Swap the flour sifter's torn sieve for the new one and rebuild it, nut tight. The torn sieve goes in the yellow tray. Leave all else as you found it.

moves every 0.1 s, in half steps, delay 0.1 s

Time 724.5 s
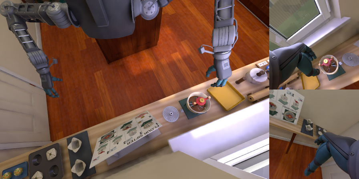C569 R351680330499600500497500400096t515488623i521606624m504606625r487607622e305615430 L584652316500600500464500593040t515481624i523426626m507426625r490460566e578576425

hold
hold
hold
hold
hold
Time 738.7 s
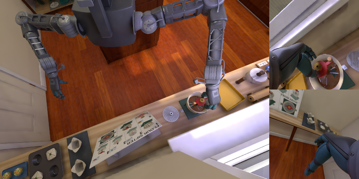C569 R351701331500600501496501400096t515488623i521606624m504606625r487607622e305636432 L590690299500600501464500593045t508485624i524425626m507425626r490460566e586613407

L501498459t510493500
L524498462t506488500
L544498473t501485499
L551498503t496487499
L545498531
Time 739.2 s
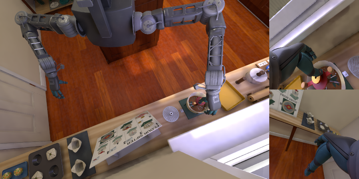C569 R350700331499600501496501400096t515488623i521606624m504606625r487607622e305636432 L590690291499600500464499593044t525484625i524425626m507425626r490460566e588621402

L516500547t492498499
L483502542t494502500
L465500521t497505501
L463500506t500507501
L467498510t504507501
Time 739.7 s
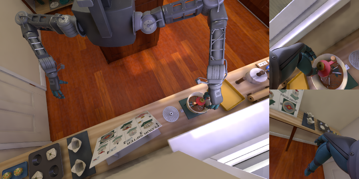C569 R350700331500600501496501400096t515488623i521606624m504606625r487607622e305636432 L592690300500600500464500593039t510478624i524425626m507425626r490460566e586611408

L475498520t506503501
L489498517t505501500
Lt501499500
hold
hold
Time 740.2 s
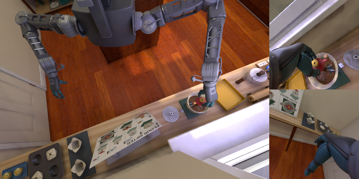C569 R350700331499600501496501400096t515488623i521606624m504606625r487607622e305636432 L588690303500600500464500593043t516483624i524425626m507425626r490460566e585608410

hold
L500500500
L500500497
L504500484
L508502472
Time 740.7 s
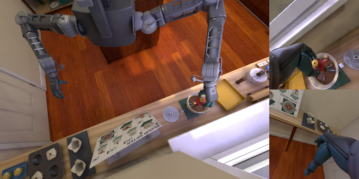C569 R350700331499600501496501400096t515488623i521606624m504606625r487607622e305636432 L588690302500600500464500593042t515482624i524425626m507425626r490460566e585609410

L499502470
L489500472
L493498467t501493500
L506498463t501490500
L525498463t500486499
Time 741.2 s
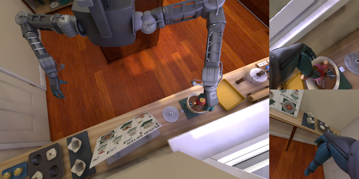C569 R350700331499600501496501400096t515488623i521606624m504606625r487607622e305636432 L587690296500600501464499593052t515492625i524425626m507425626r490460566e587616405

L542496475t497484499
L550496504t493487498
L544498532t492493499
L511500545t497501500
L482500541t500506501
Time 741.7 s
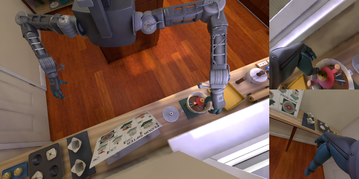C569 R350700331500600501496501400096t515488623i521606624m504606625r487607622e305636432 L596690294500600500464499593035t515475623i524425626m507425626r490460566e587618404

L465500521t501507501
L462500501t502506501
L463500486t505505501
L470500476t507501500
L486500466t509496500
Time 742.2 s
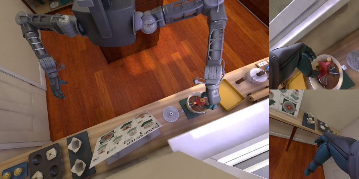C569 R350701331500600501496501400096t515488623i521606624m504606625r487607622e305636432 L589690299500600501464500593047t509487624i524425626m507425626r490460566e586612407

L503500460t508491500
L525498463t504488499
L542498474t499486499
L550498504t495488499
L542500531t492494500
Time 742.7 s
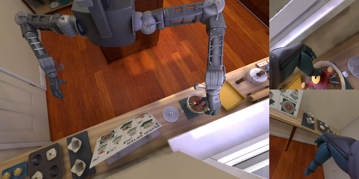C569 R350700331499600501496501400096t515488623i521606624m504606625r487607622e305636432 L590690291499600500464500593042t524481624i524425626m507425626r490460566e588621402

L513500547t494500500e487440527
L482500541t496504501
L466500523t499506501
L462500501t501507501
L465500484t504506501
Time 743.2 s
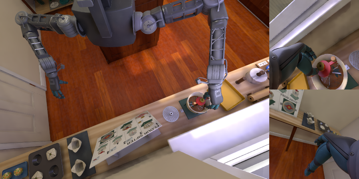C569 R350700331500600501496501400096t515488623i521606624m504606625r487607622e305636432 L593690300500600500464500593038t511478624i524425626m507425626r490460566e586610408

L472500475t507502500
L486500466t509497500
L503498460t508492500
L524498462t505487499
L542498474t500485499
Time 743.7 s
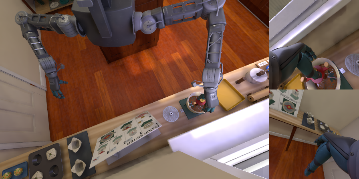C569 R350700331499600501496501400096t515488623i521606624m504606625r487607622e305636432 L587690294499600501464499593053t519492625i524425626m507425626r490460566e587616404

L550498504t496488499
L542498531t492493499
L514500545t493500500
L483502542t496503500
L466500523t498506501
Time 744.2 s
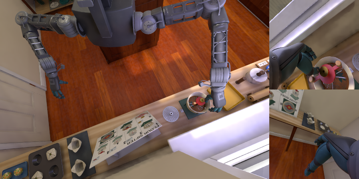C569 R350700331500600501496501400096t515488623i521606624m504606625r487607622e305636432 L595689298500600500464500593035t515475623i524425626m507425626r490460566e586611407

L462500501t501508501
L465500484t504506501
L472500475t507503501
L484500465t509497501
L503498460t508492501
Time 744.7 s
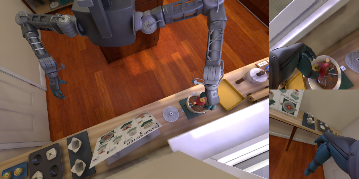C569 R350700331499600501496501400096t515488623i521606624m504606625r487607622e305636432 L588690298500600501465499594050t511490624i524425626m507425626r490460566e586612406

L527498465t502489500
L544500479t498491499
L548502506t495494499
L537502531t496498499
L510500544t497501500
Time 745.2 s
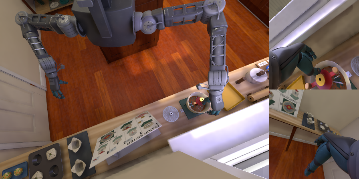C569 R350700331499600501496501400096t515488623i521606624m504606625r487607622e305636432 L594690292500600501464499593039t518478624i524425626m507425626r490460566e588619403

L483500540t498503500
L466500523
L462500507t501504501
L469498511
L480496520t503499500
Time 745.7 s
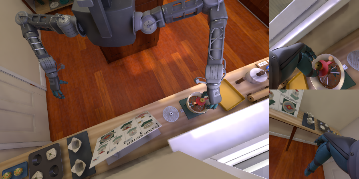C569 R350700331499600501496501400096t515488623i521606624m504606625r487607622e305636432 L590690300500600500464500593044t512484624i524425626m507425626r490460566e585610408

L492498517t502498500
Lt500499500
Lt500499500
hold
hold
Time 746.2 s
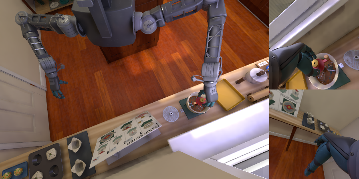C569 R350700331499600501496501400096t515488623i521606624m504606625r487607622e305636432 L588689303500600500464500593042t515482625i524425626m507425626r490460566e584607409

Lt500498500i500502500m500502500
L500502500t500494500i500506500m500506500
hold
L500502500t500495500i500506500m500506500
Lt500495500i500506500m500506500
Lt500495500i500506500m500506500
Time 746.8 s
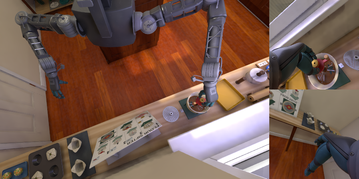C569 R350700331499600501496501400096t515488623i521606624m504606625r487607622e305636432 L588689303500600500464500593031t515476625i524431626m506431626r490460566e584607409

Lt500495500i500506500m500506500
Lt500499500i500501500m500503500
Lt500494498i499503499m500503498r500500499
Lt501488496i499505498m500505497r500500497
Lt501483495i499508497m499507496
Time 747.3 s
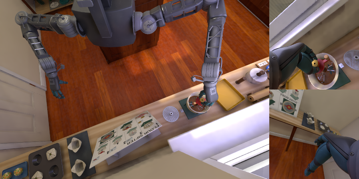C569 R350700331499600501496501400096t515488623i521606624m504606625r487607622e305636432 L588690303500600500464500593022t515473624i524436626m507436625r490460565e584607409

L500496500t501485496m499507497r500500497
L500476500r500500497
L506454500500502500500
L531440500500508500500r500500497
L559442500500512500500
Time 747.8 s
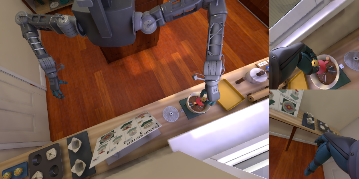C569 R350700331499600501496501400096t515488623i521606624m504606625r487607622e305636432 L590682303500600500466500594021t515472624i524436625m506436625r490460560e583604411

L581476501500516500500m500506498r500499497
L592522504500520500500
L589558504500522500500
L582574503499522499500r500499498
L566590501499520499500
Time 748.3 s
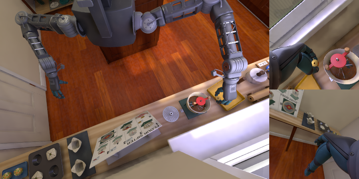C569 R350700331499600501496501400096t515488623i521606624m504606625r487607622e305636432 L610686303499600500481500598021t515472624i524436625m506436625r490459558e586612412

L550602504500518500500
L528610503501514499500
L516612501500508497500
L507612501
L503608503
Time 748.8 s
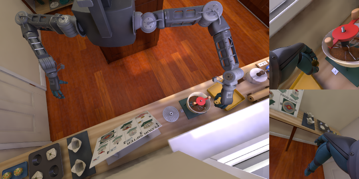C569 R350700331499600501496501400096t515488623i521606624m504606625r487607622e305636432 L619713304500600500493500600021t515472624i524436625m506436625r490458556e589627404

L500588503
L500562500
L501532499
hold
hold
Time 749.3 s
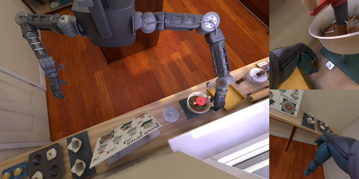C569 R350700331499600501496501400096t515488623i521606624m504606625r487607622e305636432 L620730304500600500493500600021t515472624i524436625m506436625r490458556e589637399

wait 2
L500500500t502489497i498506498m500505498r500499500
Lt501496499i499502499m500502499
Lt500501500i500499500m500499500r500501500
L500494500t500503500i501497500m500497500r500501500
L500474500t500505500i501495500m500495500
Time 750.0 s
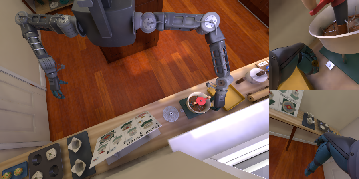C569 R350700331499600501496501400096t515488623i521606624m504606625r487607622e305636432 L620730304500600500493500600023t515474624i524435625m506436625r490457556e589637399

L500448500t500517500i500482500m500482500r500501504
L500420500500498500500t500520500i499478500m500477500r500502506
L499398499500496500500m500482500r500501508
L494388497500490500500
L487388499500486500500i500498500r500500504
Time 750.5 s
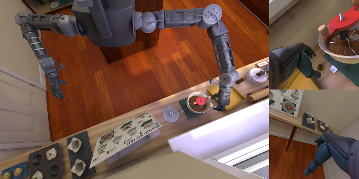C569 R350700331499600501496501400096t515488623i521606624m504606625r487607622e305636432 L619715304500600500492500600065t515493624i524413625m506413625r490460562e589629403

L476392499501484501500
L465396499501482501500
L441418497500480500500
L419444496499480501500
L401470497500482503500
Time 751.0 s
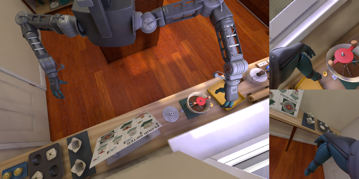C569 R350700331499600501496501400096t515488623i521606624m504606625r487607622e305636432 L609686304501600500475500597070t515496624i524411625m506411625r490460566e586611412

L398484497501484501500
L415492497500488500500e490470496
L439496496499492501500
L469498497
L487500499
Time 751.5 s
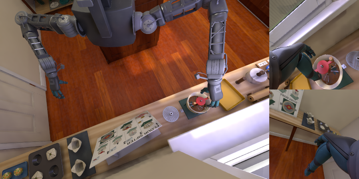C569 R350700331499600501496501400096t515488623i521606624m504606625r487607622e305636432 L589683303501600500465501594070t515496624i524411625m506411625r490460566e584605411

hold
hold
hold
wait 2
L501524501t500494500i500506500m500505500
L501548501500498500500
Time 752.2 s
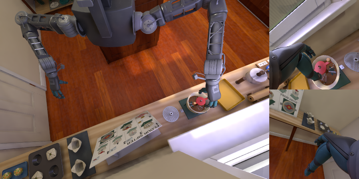C569 R350700331499600501496501400096t515488623i521606624m504606625r487607622e305636432 L588683302500600500464500593070t515496624i524411625m506411625r490460566e584605411

L499560501t500494500i500506500m500505500
L499552501500496500500t500495500i500505500m500505500
L500532500t500495500i500505500m500505500
L500512500t500496500i500505500m500505500
Lt500501500i500505500m500505500
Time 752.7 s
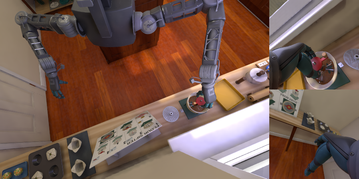C569 R350700331499600501496501400096t515488623i521606624m504606625r487607622e305636432 L588695303500600500462500593053t515488624i524420625m506419625r490460566e585609408

Li500499500m500505500
Lt500495500i500501500m500501500
Lt501486499i499505500m500503499r500500498
Lt501478497i499510499m500507498r500500497
Lt501479497m500509498
L500488500t501479496i499512498m500511497r500500497
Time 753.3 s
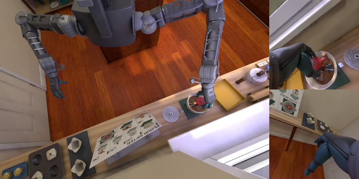C569 R350700331499600501496501400096t515488623i521606624m504606625r487607622e305636432 L588695303500600500462500593049t515486624i524422626m506421625r490460564e585610408

L500468500m500512497r500500497
L497440500500502500500
L490418504r500499497
L470420516500504500500
L443448528500508500500
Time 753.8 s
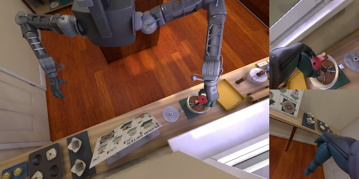C569 R350700331499600501496501400096t515488623i521606624m504606625r487607622e305636432 L587684303500600500463500593048t515485624i524422625m506422625r490460560e584605411

L425492535501510501500r500499498
L424536537501510501500
L428566535500510500500
L432580534500512500500r500499499
L434582533501512501500
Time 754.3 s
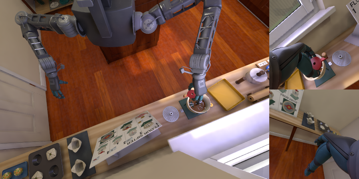C569 R350700331499600501496501400096t515488623i521606624m504606625r487607622e305636432 L570684311500600500470500596048t515485624i524422625m506422625r490458557e581600416

L434584533501510501500
L445590527500508500500
L467598516
L487604507500502500500
L497606503
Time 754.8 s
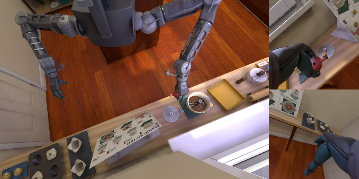C569 R350700331499600501496501400096t515488623i521606624m504606625r487607622e305636432 L555708318500600500478500598048t515485624i524423625m506422625r490457556e586611411

L499594501
L500570500
L500542500500500500500
L501518501
hold
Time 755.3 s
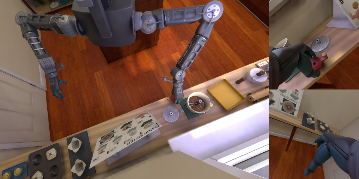C569 R350700331499600501496501400096t515488623i521606624m504606625r487607622e305636432 L555729318500600500478500598048t515485624i524423625m506422625r490457556e589626404

hold
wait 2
L501500499t501484498i499508499m500508498
L501502499t500495500i500503500m500503500
L499500499t500501500i500499500m500499500
L500494500t500503500i500497500m500497500
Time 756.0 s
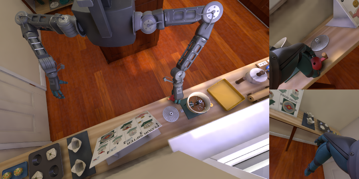C569 R350700331499600501496501400096t515488623i521606624m504606625r487607622e305636432 L555729318500600500478500598049t515486624i524422625m506422625r490457556e589626404

L500474500t500504500i500495500m500495500
L500450500t500506500i500493500m500493500r500502504
L500424500t500504500i500495500m500495500r500501505
L501404499t500501500m500498500r500501505
L507396496r500501505
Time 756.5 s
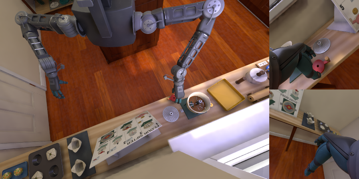C569 R350700331499600501496501400096t515488623i521606624m504606625r487607622e305636432 L555720318500600500478500598063t515492624i524415625m506415625r490459559e588620407

L516398493500498500500r500501505
L540414480500494500500
L564430467500490500500
L581442459500488500500
L588446458500488500500
